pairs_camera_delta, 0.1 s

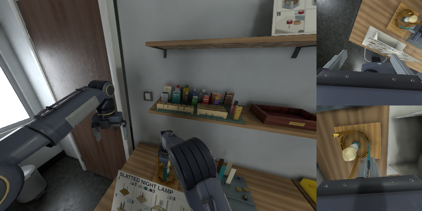R 46 374 663, 0 91 41, -31 39 -87, 4. L -210 145 484, 0 91 41, 100 -2 5, 110. Base. Camera 1592, 0 -91 -41

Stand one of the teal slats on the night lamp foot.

R: position x=+0 y=+2 z=+0 rotation rx=-0.1 ry=-0.1 rz=+0.0 grip=-4 | L: position x=+0 y=+0 z=+0 rotation rx=+0.0 ry=+0.0 rz=+0.0 | base forward=+0 left=+0 turn_left=+0.0
